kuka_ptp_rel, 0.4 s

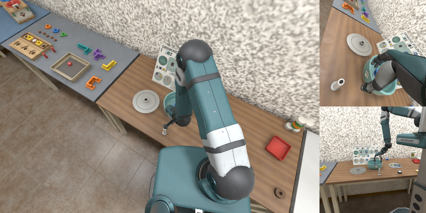R joints -25 62 131 -50 0, 405 177 140, 0 0 -100, 90 43 0, 68, tips 15 5 124, 21 88 125, 4 88 125. Torso joints 910. Base. Camera 4 183 1022, 46 7 -88, 15 -99 0

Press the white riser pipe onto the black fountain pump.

PTP_REL {A1 -6.85, A2 5.19, A3 2.50, A4 -7.51, A5 0.30}
GRIP(67.5)
